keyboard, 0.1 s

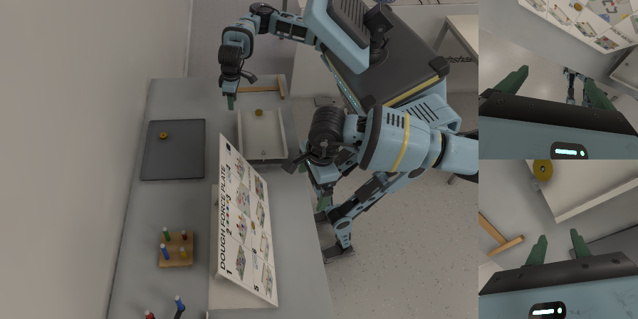R -32 900 1022, 1 100 -1, -18 0 -98, 46. L 176 719 499, 0 100 0, -25 0 97, 110. Base. Camera 1006, -1 77 63, 100 1 0

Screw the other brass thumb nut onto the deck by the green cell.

R> a9 w2 q4
